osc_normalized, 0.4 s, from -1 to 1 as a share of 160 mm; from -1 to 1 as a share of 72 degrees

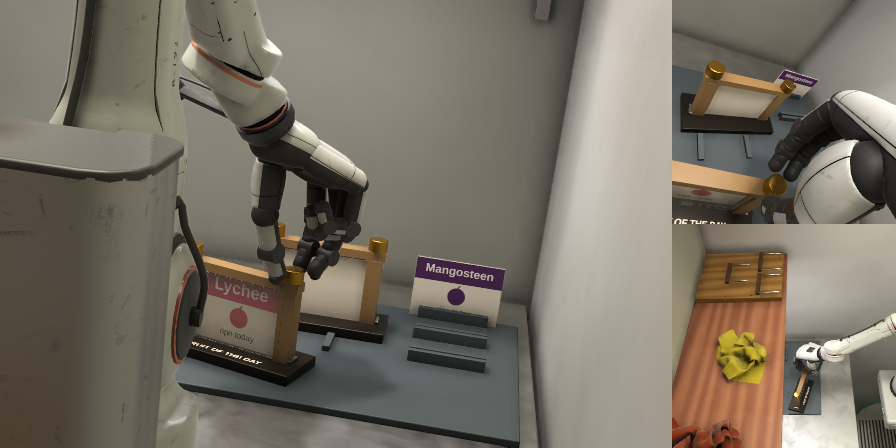R 559 -62 151, 3 -3 -100, 80 -60 4, 28, tips 22 42 177, 33 91 178, 9 91 178, -14 57 94, -30 56 84. Base. Camera -702 -246 563, 96 11 -27, 14 -98 12

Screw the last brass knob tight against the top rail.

[-0.003, 0.006, -0.002, 0.002, 0.001, 0.214, 0.59, 0.000, 0.000, 0.000, 0.000, 0.000, 0.000, 0.000, 0.000, 0.000, 0.000, 0.000, 0.000, 0.000, 0.000, 0.000, 0.000, 0.000, 0.000]
